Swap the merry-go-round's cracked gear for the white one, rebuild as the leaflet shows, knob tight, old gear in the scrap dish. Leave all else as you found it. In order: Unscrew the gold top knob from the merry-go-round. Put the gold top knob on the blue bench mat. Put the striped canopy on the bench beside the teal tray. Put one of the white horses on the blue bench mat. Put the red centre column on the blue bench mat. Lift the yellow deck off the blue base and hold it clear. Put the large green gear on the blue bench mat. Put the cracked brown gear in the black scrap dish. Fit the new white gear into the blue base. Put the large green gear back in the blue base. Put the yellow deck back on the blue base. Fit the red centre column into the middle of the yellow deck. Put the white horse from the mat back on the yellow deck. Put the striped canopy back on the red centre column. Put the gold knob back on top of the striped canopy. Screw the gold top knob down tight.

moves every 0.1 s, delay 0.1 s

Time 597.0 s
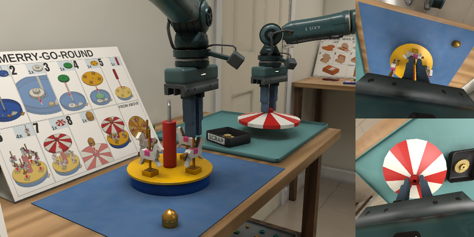C513 R566554518500600501422500437025e637489493 L508547422501600500439501420013e487472352

R478477459500496499500 L500488500
R476481456500496499500 L500478499
R476484455500497500500 L498476493
R475483456500497500500 L496482487500499500518
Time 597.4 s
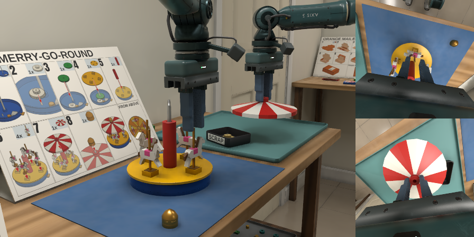C513 R558544502501600501425501434025e632486494 L508542422501600500439501421024e487469351

R473483456500497500500 L496490487500495500500
R472483457499496500500 L497499490500491500500
R472484458499496500500 L497505491499488500500
R471483459500497500500 L496508489500486500500
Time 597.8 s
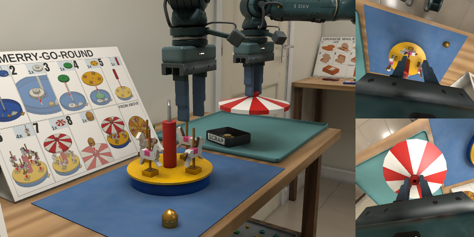C513 R547538483500600501428501430025e621485494 L507538417501600500445501417042e486466346

R469483459500497500500 L495511483500484500500
R468483461500497501500 L493515478500482500500e495501481
R466484462500496501500 L493517475499481500500
R465484463500496500500 L493517475500481500500
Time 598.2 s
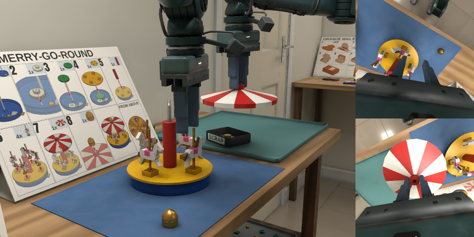C513 R534530466500600501432501427025e604483491 L505543411501600500465500406042e484467340

R464484464500497500500 L493518474500482500500
R463483464500497500500 L492518474500482501500
R462483466500497500500 L493517474500482501500
R462483467500497501500 L493517475500482500500
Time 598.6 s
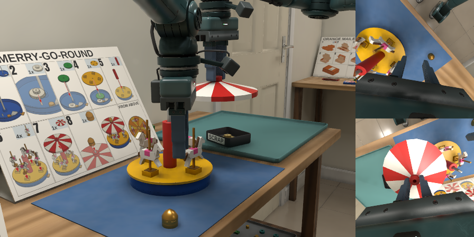C513 R519524451501600501435501424025e585480482 L501550400500600500492500400042e482470330

R461484467500496501500 L493517475499481500500
R462486469500496501500 L493516477499482500500
R467494473500497501500 L494514480500485500500e500504482
R474504478500498501500 L495512483500488500500e501502487
